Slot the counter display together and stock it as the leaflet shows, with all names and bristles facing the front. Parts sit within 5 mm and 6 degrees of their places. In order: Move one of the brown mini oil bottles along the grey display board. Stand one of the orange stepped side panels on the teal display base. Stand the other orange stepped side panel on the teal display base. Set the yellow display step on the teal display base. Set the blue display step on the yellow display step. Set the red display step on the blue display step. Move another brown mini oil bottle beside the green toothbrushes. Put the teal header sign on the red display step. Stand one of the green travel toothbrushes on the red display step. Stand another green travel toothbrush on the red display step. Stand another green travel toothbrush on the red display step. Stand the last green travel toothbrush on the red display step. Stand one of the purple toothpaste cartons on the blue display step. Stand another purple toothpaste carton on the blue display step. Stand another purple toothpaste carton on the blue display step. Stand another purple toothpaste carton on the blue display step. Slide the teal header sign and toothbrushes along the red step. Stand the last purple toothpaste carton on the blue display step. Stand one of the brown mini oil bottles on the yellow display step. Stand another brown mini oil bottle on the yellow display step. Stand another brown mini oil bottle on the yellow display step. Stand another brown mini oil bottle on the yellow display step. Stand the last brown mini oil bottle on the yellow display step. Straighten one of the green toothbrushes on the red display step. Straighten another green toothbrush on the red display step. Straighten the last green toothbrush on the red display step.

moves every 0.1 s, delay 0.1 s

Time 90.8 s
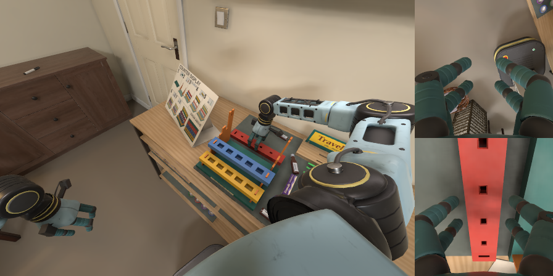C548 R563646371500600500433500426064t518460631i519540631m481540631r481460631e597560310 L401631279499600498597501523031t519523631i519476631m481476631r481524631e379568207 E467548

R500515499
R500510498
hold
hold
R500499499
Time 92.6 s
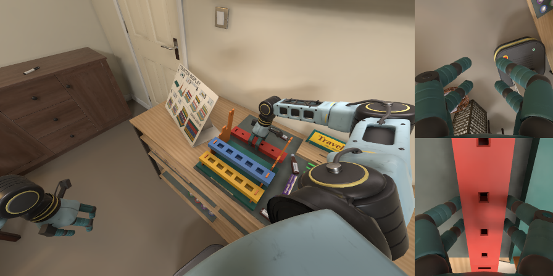C548 R563644371500600500433500426047t518469630i519532631m481532631r481468631e597559310 L401631279499600498597501523031t519523631i519476631m481476631r481524631e379568207 E467548

R505441499
R505436499
R504434498
R501434495
R499434492
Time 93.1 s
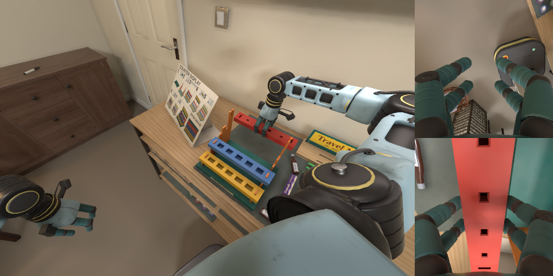C548 R565618371500600501433501426047t518469630i519532631m481532631r481468631e601552305 L401631279499600498597501523031t519523631i519476631m481476631r481524631e379568207 E467548

R494435487
R490437483e502499499
R483441478
R477446473
R469455466
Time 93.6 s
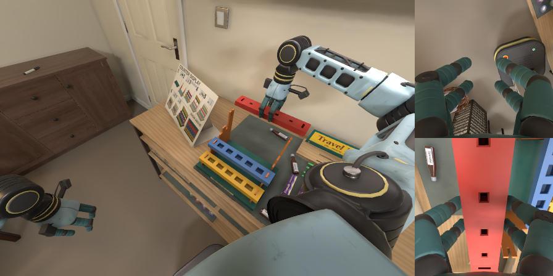C548 R559589364500600501433501426047t518469630i519532631m481532631r481468631e603549302 L401631279499600498597501523031t519523631i519476631m481476631r481524631e379568207 E467548

R463467461
R459486458
R458505459
R465528466
R474544476
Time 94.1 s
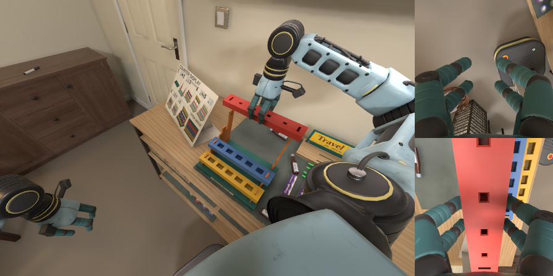C548 R544584350501600501433502426047t518469630i519532631m481532631r481468631e602549304 L402631279499600498597501523031t519523631i519476631m481476631r481524631e379568207 E467548

R487553488
R497553497499500501500
R503544501
R505533502
R503519501
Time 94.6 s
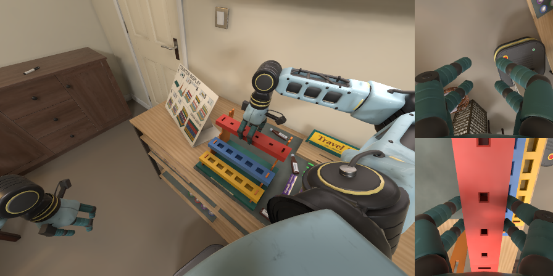C548 R541606347500600500433500426047t518469630i519532631m481532631r481468631e603549302 L401631279499600498597501523031t519523631i519476631m481476631r481524631e379568207 E467548

hold
hold
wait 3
R501500499
R502500501
R503501502500500501500
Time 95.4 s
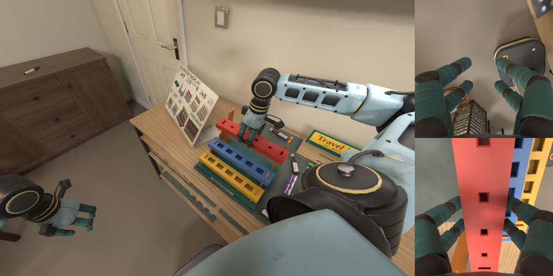C548 R541608347500600500433500426047t518469630i519532631m481532631r481468631e603549302 L401631279499600498597501523031t519523631i519476631m481476631r481524631e379568207 E467548

hold
R502501501
R502502501500500501500
R502504501
R501505500
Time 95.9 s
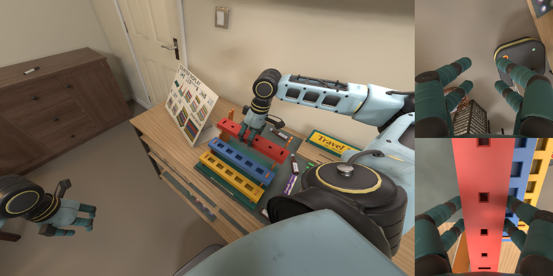C548 R542610348499600500433499426047t518469630i519532631m481532631r481468631e604549302 L401631279499600498597501523031t519523631i519476631m481476631r481524631e379568207 E467548

R500507499
R500508498
R500510498
R500512498
R500514498
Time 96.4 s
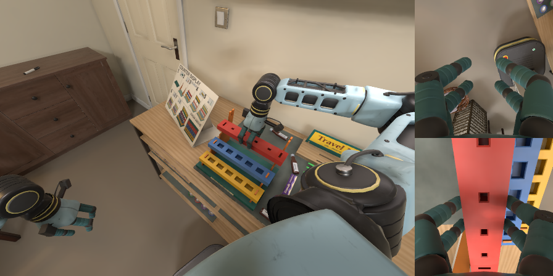C548 R542613348499600500433499426047t518469630i519532631m481532631r481468631e603549302 L401631279499600498597501523031t519523631i519476631m481476631r481524631e379568207 E467548

R501514498
R500509499
hold
hold
hold
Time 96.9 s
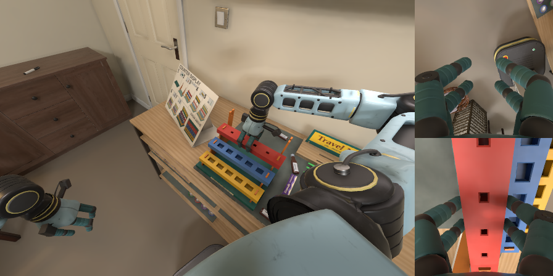C548 R542618348499600500433499426047t518469630i519532631m481532631r481468631e603550303 L402631279499600498597501523031t519523631i519476631m481476631r481524631e379568207 E467548

R500501499t500519496i500469490m500469490r500530490
Rt500506499i500489498m500489498r500511498
Rt500499500i500501500m500501500r500499500
Rt500497500i500503500m500503500r500497500
Rt500495500i500505500m500505500r500495500
Rt500491500i500509500m500509500r500491500
hold
Ri500505500m500505500
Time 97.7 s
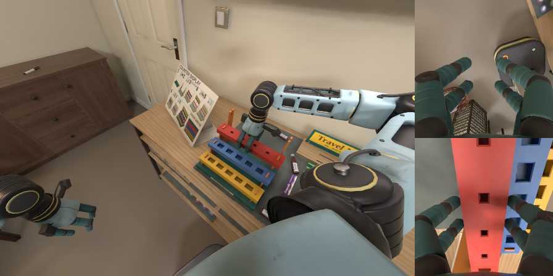C548 R542618348499600500433499426062t518461630i519539631m481539631r481461631e603550303 L401631279499600498597501523031t519523631i519476631m481476631r481524631e379568207 E467548

Rt500499501r500498500
hold
R501497499
R501487499
R501473499
R500459498
R500450498
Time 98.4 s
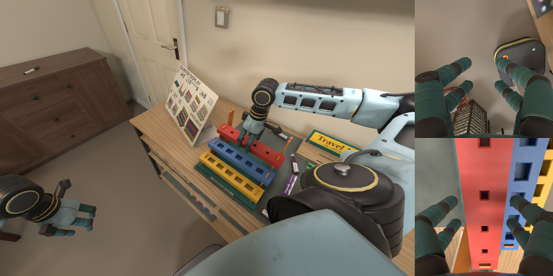C548 R542613348498600500433499426068t518458631i519542631m481542631r481458631e604549301 L401631279499600498597501523031t519523631i519476631m481476631r481524631e379568207 E467548

R500445498
R500445499
R500452499
R500463499
R500478499
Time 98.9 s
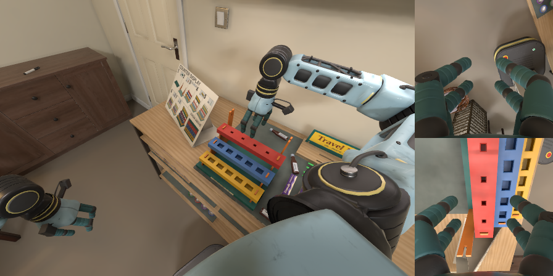C548 R542591348498600500433499426068t518458631i519542631m481542631r481458631e603548302 L401631279499600498597501523031t519523631i519476631m481476631r481524631e379568207 E467548

hold
hold
hold
hold
R500500499500501500500
R501501504500507501500
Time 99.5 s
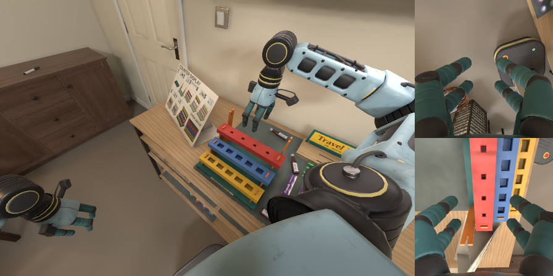C548 R542587348499600500433499426068t518458631i519542631m481542631r481458631e603549303 L401631279499600498597501523031t519523631i519476631m481476631r481524631e379568207 E467548

R502505514498517503500
R504510526496531505500
R507517538494546506500
R513525548492560506500
R520534555491572505500
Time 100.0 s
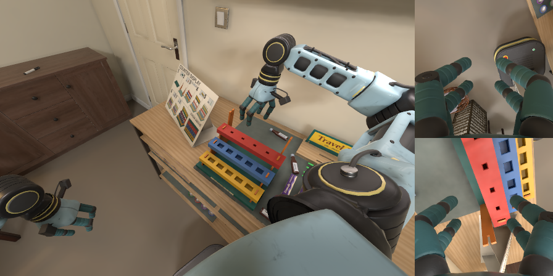C548 R544593360490599495406489468068t518458631i519542631m481542631r481458631e600551307 L401631279499600498597501523031t519523631i519476631m481476631r481524631e379568207 E467548

R530543559489582503500
R541552559488590500500
R552559555488594497500e485515516
R562563548489595494500e485514514
R570562538490593492500
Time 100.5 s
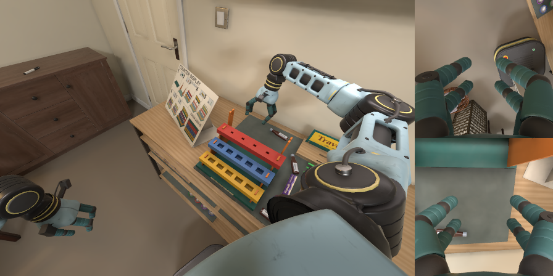C548 R559613383482598494435493575068t518458631i519542631m481542631r481458631e595558313 L402631279499600498597501523031t519523631i519476631m481476631r481524631e379568207 E467548

R574559527493589490500
R574552516495581488500
R569544507497570487500
R560533501499558488500
R547523498500544490500
